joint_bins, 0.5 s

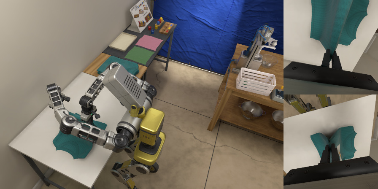R joints 125 -9 -99 86 -53 80 88, 315 126 231, 0 0 -100, 0 100 0, 7. L joints 111 17 -105 57 -68 94 -142, 560 127 231, 0 -1 -100, -1 100 -1, 8. Torso joints 357. Base. Camera -283 756 1385, 25 -64 -73, -91 -41 4

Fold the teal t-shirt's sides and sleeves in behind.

138 130 141 114 136 148 115 15 139 123 132 110 131 148 124 15 128 128 128 128
